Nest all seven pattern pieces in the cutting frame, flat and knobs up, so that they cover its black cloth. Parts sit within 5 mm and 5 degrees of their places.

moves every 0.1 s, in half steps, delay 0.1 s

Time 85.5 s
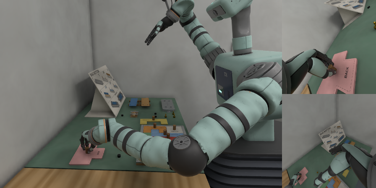C515 R509498476445570453466533588080t513490603i518589604m503590605e564471544 L444604425474594523570535437009t513471604i520450605m505450605e524564349

L503466501i499506498m500505498
L503454501497500497500
L503450501496500495500
L502468499
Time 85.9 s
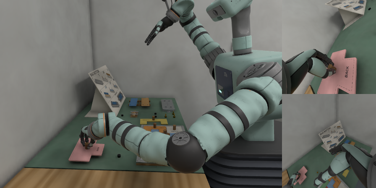C515 R509498476445570453466533588080t513490603i518589604m503590605e564471544 L444597425476595521570532437007t513470604i520451605m505451605e522559348

L502486499
hold
hold
L513474500500508500500
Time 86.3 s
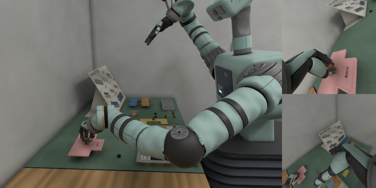C515 R509498476445570453466533588080t513490603i518589604m503590605e564471544 L444595425477595521571531437007t513470604i520451605m505451605e522558348

L527452500500516500500
L542462499498526501500
L552480500497534499500
L556492499499536498500
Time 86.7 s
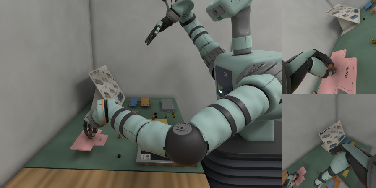C515 R509498476445570453466533588080t513490603i518589604m503590605e564471544 L450588425480595523561530426007t513470604i520451605m505451605e523553343

L558496498499538498500
L559496500497538499500
L559498500497538499500
L561498499497540499500
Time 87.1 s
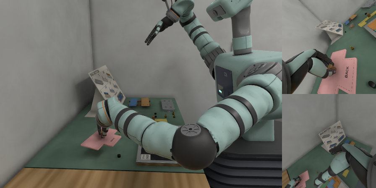C515 R509498476445570453466533588080t513490603i518589604m503590605e564471544 L463588424487596526538529412007t513470604i520451605m505451605e526553338

L559496500499540498500
L559496500499538498500
L559498502498538501500
L559498502498538501500
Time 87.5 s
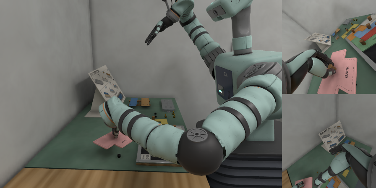C515 R509498476445570453466533588080t513490603i518589604m503590605e564471544 L476588424495596527511527404007t513470604i520451605m505451605e528555336

L559496500497538499500
L559496500497540499500
L559498500497538499500
L559498502498538501500
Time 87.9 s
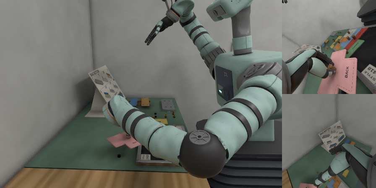C515 R509498476445570453466533588080t513490603i518589604m503590605e564471544 L489588424503597526483526405007t513470604i520451605m505451605e528555336

L559498500498538501500
L559496500498538501500
L559496502498540501500
L559498502497540499500
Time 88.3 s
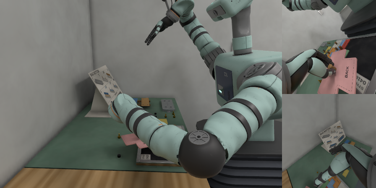C515 R509498476445570453466533588080t513490603i518589604m503590605e564471544 L502588424508597523457524413007t513470604i520451605m505451605e527555337

L559502500497538499500
L555516501498534501500
L549534501498530501500
L532544500500520500500
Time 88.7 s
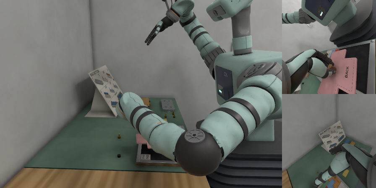C515 R509498476445570453466533588080t513490603i518589604m503590605e564471544 L514591424513597518435523427007t513470604i520451605m505451605e527557339

L515544499500508500500
L506524500
hold
hold
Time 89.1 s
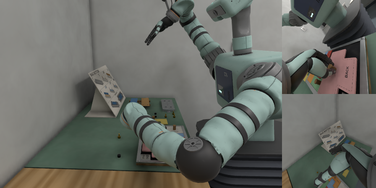C515 R508498476445570453466533588080t513490603i518589604m503590605e564471544 L517599424515597517430523432007t513470604i520451605m505451605e528561340

L501504502
L501510502499500503500
L501510502
L503508501
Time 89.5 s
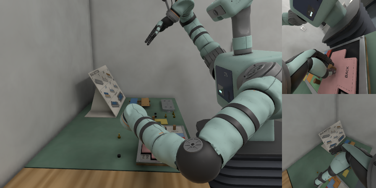C515 R509498476445570453466533588080t513490603i518589604m503590605e564471544 L516600424514598517430522432007t513470604i520451605m505451605e528562341

L501502497
L501500496
L503500495
L503500495
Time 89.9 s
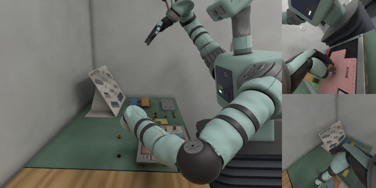C515 R509498476445570453466533588080t513490603i518589604m503590605e564471544 L516602424514598517430522432007t513470604i520451605m505451605e529562340

L502502499
L501504504
L499502503
L496498501t501493498i499504499m500503499
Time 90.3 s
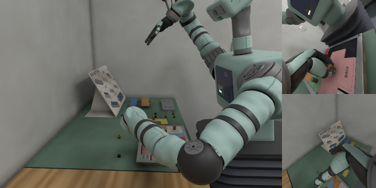C515 R509498476445570453466533588080t513490603i518589604m503590605e564471544 L516602424514598517430522432006t513470604i520451605m505451605e529563341

L496498501t500498500i500502500m500501500
Lt500501500i500499500m500499500
Lt500502500m500499500
Lt500502500i500498500m500498500
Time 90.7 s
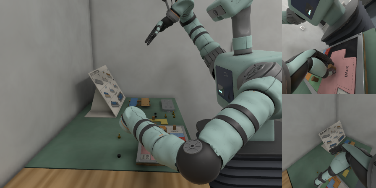C515 R509498476445570453466533588080t513490603i518589604m503590605e564471544 L515603424514598517430521432010t513471604i521449606m505449605e528563341

Lt500503500i500498500m500497500
Lt500506500i500494500m500494500
Lt500508500i499493500m500493500
hold
hold
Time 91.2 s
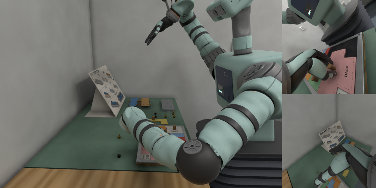C515 R509498476445570453466533588080t513490603i518589604m503590605e564471544 L515603424514598517430521432023t513478604i520442606m505442605e528563341

Lt500503500
Lt500503500
hold
Lt499503501
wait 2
L502470506500498500500
L502442518500492500500
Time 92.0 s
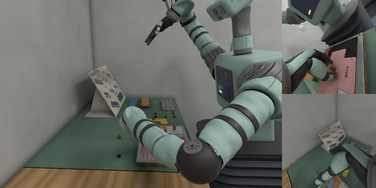C515 R509498476445570453466533588080t513490603i518589604m503590605e564471544 L515602424514598517430521431027t513481605i520441606m505441605e528562341

L501444548501482497500t500500499e480478515
L502462577503472497500t500499500
L503482594503466497500
L502494598505462496500t500499500
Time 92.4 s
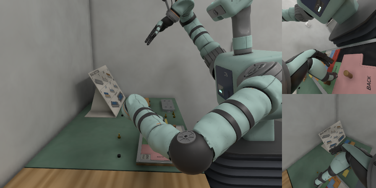C515 R509498476445570453466533588080t513490603i518589604m503590605e564471544 L515592437512597519443523421028t512481605i520441606m505441605e523560347

L500500599506462498500
L502500598506462500500
L503500600506462500500
L503500600506462500500
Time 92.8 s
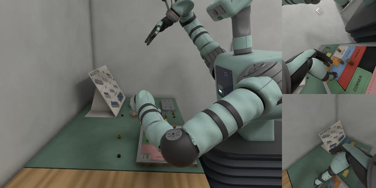C515 R509498476445570453466533588080t513490603i518589604m503590605e564471544 L515592459508597525468526409027t512480605i520441606m505441605e520564360

L502500598506460500500
L502500598506460500500
L503500600506462500500e510534583
L505500599507462502500e521542592
